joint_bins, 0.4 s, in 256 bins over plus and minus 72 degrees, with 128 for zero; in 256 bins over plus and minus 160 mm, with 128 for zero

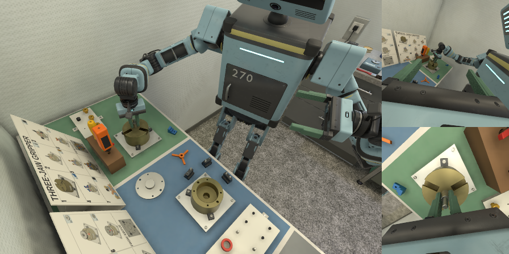R joints 47 51 -32 99 62 -106 153, 446 -384 106, 0 0 -100, 82 -57 0, 17. L joints 32 48 6 130 -58 64 -16, 340 187 418, 16 -99 -7, -96 -17 23, 110. Torso joints 509. Base. Camera 854 134 771, -60 -33 -73, -53 84 5

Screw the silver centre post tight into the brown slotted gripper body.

130 130 124 128 130 131 99 62 128 128 128 128 128 128 128 255 128 128 128 128
